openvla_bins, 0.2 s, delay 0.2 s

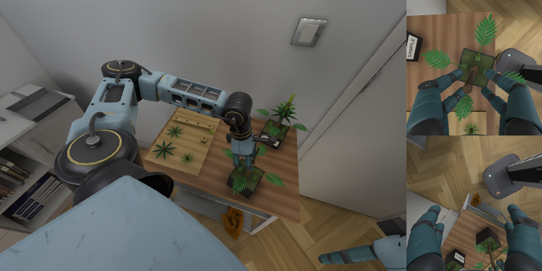R 306 244 300, 0 64 77, -98 15 -13, 112, tips 19 -66 131, 19 66 131, -19 66 131, -19 -66 131. L 149 84 539, 29 67 68, -36 74 -57, 37, tips 19 27 131, 19 -27 131, -19 -22 131, -19 21 131. Base. Head 49 50. Camera 636, 0 -65 -76

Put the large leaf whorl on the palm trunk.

128 128 128 128 128 128 255 128 128 128 128 128 128 128 128 128 128 128 128 94 117 138 129 120 130 73 128 128 128 128 128 128 128 128 128 128 128 128 128 128 128 128 128
